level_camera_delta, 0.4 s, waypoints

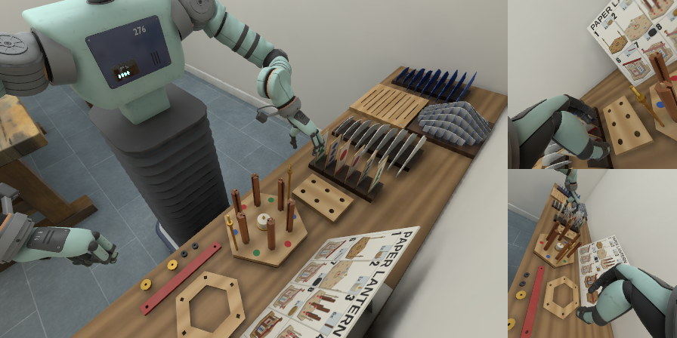R -289 398 172, 0 100 0, 100 0 8, 16, tips 13 20 104, 13 60 105, 5 36 62. L 110 504 532, 2 100 0, -87 1 49, 45, tips 12 -13 104, 18 -72 105, 3 -69 105. Base. Camera 689, -5 74 67, 100 7 0

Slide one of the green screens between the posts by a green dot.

R500500500500500500501t500499500i500500500m500500500 L566508589500524502473t500488500i500520500m500516500
